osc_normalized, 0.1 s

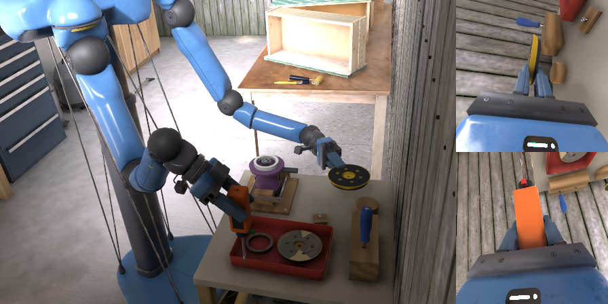R 631 -369 1094, 71 18 -69, -24 97 1, 46. L 693 114 911, 71 -71 0, 0 0 -100, 16. Base. Camera 1063 -1038 1720, -48 71 -51, 86 50 -11

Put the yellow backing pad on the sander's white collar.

[0.000, 0.000, 0.000, 0.000, 0.000, 0.000, 0.23, -0.137, 0.019, 0.079, 0.009, 0.003, -0.128, 0.99, 0.000, 0.000, 0.000]
